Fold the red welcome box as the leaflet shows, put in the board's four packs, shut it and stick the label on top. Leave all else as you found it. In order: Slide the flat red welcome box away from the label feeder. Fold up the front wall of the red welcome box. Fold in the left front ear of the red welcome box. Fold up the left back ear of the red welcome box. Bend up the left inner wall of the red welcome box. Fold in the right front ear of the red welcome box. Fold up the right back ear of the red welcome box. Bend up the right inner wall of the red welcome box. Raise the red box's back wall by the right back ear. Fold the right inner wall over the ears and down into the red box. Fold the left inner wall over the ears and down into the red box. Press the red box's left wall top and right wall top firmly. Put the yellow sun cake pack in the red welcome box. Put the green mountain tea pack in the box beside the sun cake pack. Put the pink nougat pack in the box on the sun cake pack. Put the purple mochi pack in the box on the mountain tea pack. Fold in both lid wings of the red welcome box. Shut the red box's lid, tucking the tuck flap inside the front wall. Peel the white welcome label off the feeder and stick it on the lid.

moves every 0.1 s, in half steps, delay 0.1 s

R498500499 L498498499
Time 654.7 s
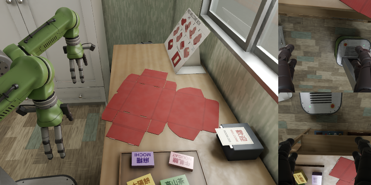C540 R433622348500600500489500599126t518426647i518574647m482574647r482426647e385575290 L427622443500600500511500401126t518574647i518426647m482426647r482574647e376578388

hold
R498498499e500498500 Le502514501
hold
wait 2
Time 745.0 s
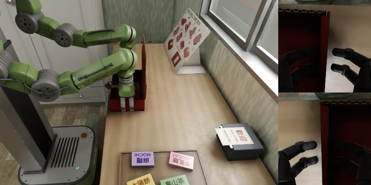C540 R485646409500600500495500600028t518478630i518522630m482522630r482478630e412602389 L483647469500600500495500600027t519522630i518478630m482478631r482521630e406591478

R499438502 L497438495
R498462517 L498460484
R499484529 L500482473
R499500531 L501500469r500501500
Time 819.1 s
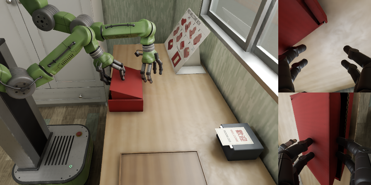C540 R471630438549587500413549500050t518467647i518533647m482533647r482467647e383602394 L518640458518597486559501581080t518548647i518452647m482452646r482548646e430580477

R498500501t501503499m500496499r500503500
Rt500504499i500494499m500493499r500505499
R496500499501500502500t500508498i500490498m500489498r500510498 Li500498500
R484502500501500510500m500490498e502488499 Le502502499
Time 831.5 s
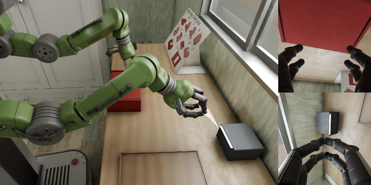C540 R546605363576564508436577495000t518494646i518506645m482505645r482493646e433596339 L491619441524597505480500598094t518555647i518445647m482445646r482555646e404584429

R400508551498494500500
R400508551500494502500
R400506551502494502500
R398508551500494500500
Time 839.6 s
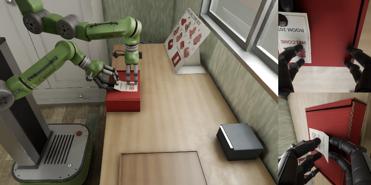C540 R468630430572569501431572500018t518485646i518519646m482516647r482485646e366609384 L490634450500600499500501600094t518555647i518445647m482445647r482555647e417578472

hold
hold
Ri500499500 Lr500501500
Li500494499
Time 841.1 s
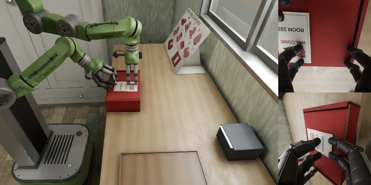C540 R468629430566575500425566500015t518485646i518516647m482516647r482485646e369608386 L490634450500600500500500600097t518555647i518443647m482443647r482555647e417578472

R571492502501500525500 L489456553498500492500i500504501m500501500r500499500
R573498501500500521500 L477458571496500487500i500505501m500503500
R575500501499500517500 L474462583495500483500r500499499
R573506500500500515500e551482518 L473466587495500483500e447524538
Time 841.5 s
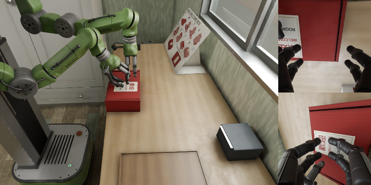C540 R483628430550587500413550500015t518485646i518516647m482516647r482485646e388603397 L488627461505600498500502600097t518555647i518442647m482442647r482556647e411578478

R568516499500500513500e571472521 L476468588497500482500
R550524500499500511500 L478468588497502482500i500501500
R527530500 L477468586496502485500
R504530501 L480476560499500490500
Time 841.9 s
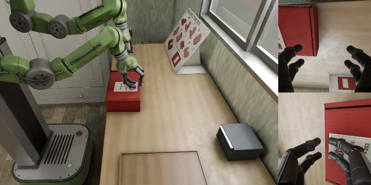C540 R497631430540592500408540499015t518485646i518516647m482516647r482485646e404597402 L484619480519598494501506600096t518555647i518444647m482444647r482556646e398583485

R489522499 L490490522501500496500
R472522498m500503501e489508497 L499498502e504508501
R456518498i500506502e462520490
R446516499i500510503m500509503
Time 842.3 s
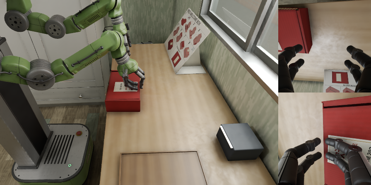C540 R496634430541591500409541499008t518485646i518508644m482509644r482485646e403598401 L481616488524597493502507600095t518555647i518444647m482444647r482556646e395584488

R444514500i500512504m500512504
R443512498i500514505m500514505
R443512498i500515505m500515505
R443514498i500516505m500515505 L498500499
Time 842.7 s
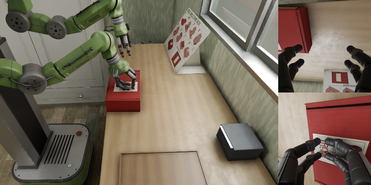C540 R487635430541591500409541499008t518485646i518508643m482508643r482485646e394602398 L482616488524597493502507600095t518555647i518444647m482444647r482556646e395585488

R443514498i500516505m500516505
R449506498i500517505m500516505
R458496498i500517505m500517505
R480486502i500515505m500515505
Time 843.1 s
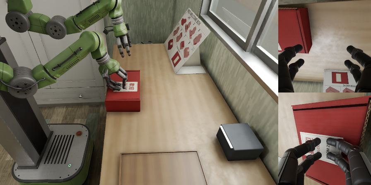C540 R475634430541591501409541499013t518485646i518513645m482514646r482485646e386603395 L481616488524597493502507600095t518555647i518444647m482444647r482556646e395585488

R506478505
R538478510m500505502
R567486514i500493498m500494498
R582494516i500489497m500489497
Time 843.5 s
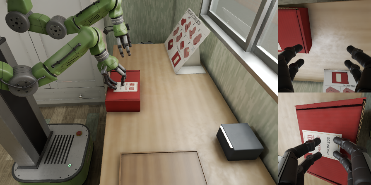C540 R477630431540591500409540499027t518485646i518528650m482528650r482485646e389601397 L481616488524597493502507600095t518555647i518444647m482444647r482556646e395585488

R584496515i500489496m500489496
R570506513m500493498
R552520506i500497499
R530528502
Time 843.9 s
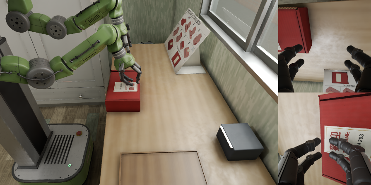C540 R495630435540592500408540499016t518485646i518517647m482517647r482485646e403597403 L482616488524597493502507600095t518555647i518444647m482444647r482556646e395585488

R506528500
R483522499
R466522497m500503501
R456518498i500507503m500507503
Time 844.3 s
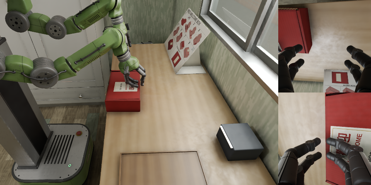C540 R497634435541591500409541499009t518485646i518510644m482510644r482485646e405598404 L481616488524597493502507600095t518555647i518444647m482444647r482556646e395585488

R447514497i500510504m500510504
R443514498i500512505m500513505
R441514498i500514505m500514505
R441512498i500515505m500516505
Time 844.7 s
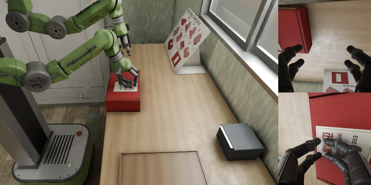C540 R488635435541591500409541499007t518485646i518508644m482508644r482485646e397601401 L482616488524597493502507600095t518555647i518444647m482444647r482556646e395585488

R443514498i500517505m500516505
R445512497i500517505m500517505
R445512497i500517505m500517505
R455498496i500517505m500517505
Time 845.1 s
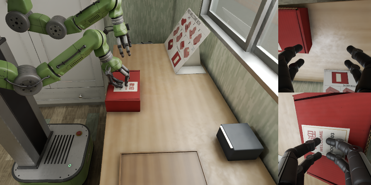C540 R478634435542591500409542499011t518485646i518511645m482511645r482485646e389603398 L481616488524597493502507600095t518555647i518444647m482444647r482556646e395585488

R469476494i500517505m500517505
R474458481499500498500
R471444465500500492500i500501500m500500499
R470442448499500490500i500490497m500490497
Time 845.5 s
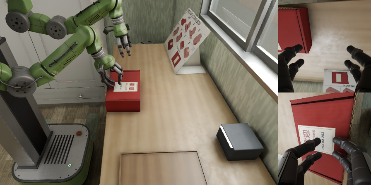C540 R470629433542591500409542499027t518485646i518527650m482527650r482485646e384602396 L482616488524597493502507600095t518555647i518444647m482444647r482556646e395585488

R475446434499500490500i500488497m500488497
R485450421500500492500
R498456409500502492500
R505458403500502492500
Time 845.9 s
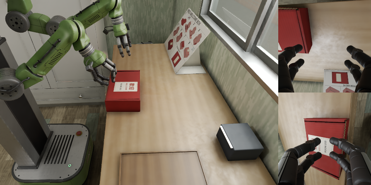C540 R466617420548588501412548499017t518485646i518518647m482518647r482485646e376601390 L481616488524597493502507600095t518555647i518444647m482444647r482556646e395585488

R507460402500500492500
R503472430498500494500
R500488471
hold
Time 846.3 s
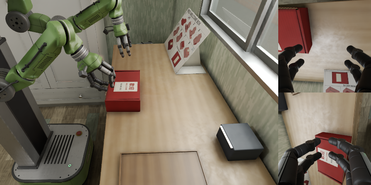C540 R467609400553585501415553499016t518485646i518516647m482516647r482485646e372600388 L482616488524597493502507600095t518555647i518444647m482444647r482556646e395585488

hold
hold
hold
hold
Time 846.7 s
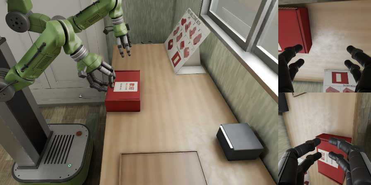C540 R468609400553585500415553499016t518485646i518516647m482516647r482485646e372600388 L482616488524597493502507600095t518555647i518444647m482444647r482556646e395585488

R494498500 L498498499
hold
hold
hold
hold
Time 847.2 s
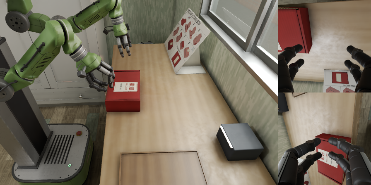C540 R467609400553585500415553499016t518485646i518516647m482516647r482485646e372600388 L481616488524597493502507600095t518555647i518444647m482444647r482556646e395585488

L498498501
hold
hold
hold
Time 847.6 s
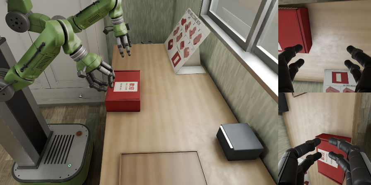C540 R467609400553585500415553499016t518485646i518516647m482516647r482485646e372600388 L481616488524597493502507600095t518555647i518444647m482444647r482556646e395585488

hold
hold
hold
hold
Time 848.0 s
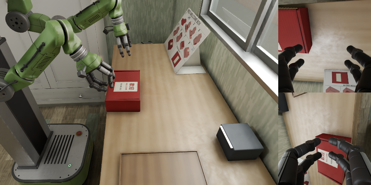C540 R467609400553585500415553499016t518485646i518516647m482516647r482485646e372600388 L481616488524597493502507600095t518555647i518444647m482444647r482556646e395585488

done
